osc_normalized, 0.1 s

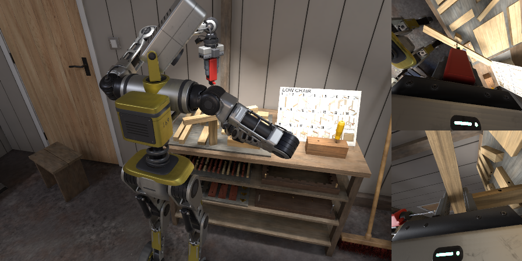R 391 -159 967, 78 62 0, 0 0 -100, 30. L 378 -101 1202, -2 -1 -100, 80 -60 0, 42. Base. Camera -747 -508 1620, 77 35 -53, 39 -92 -4

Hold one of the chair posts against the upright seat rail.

[0.000, 0.000, 0.000, 0.000, 0.000, 0.000, 0.65, 0.000, 0.000, 0.000, 0.000, 0.000, 0.000, 0.42, 0.000, 0.000, 0.000]
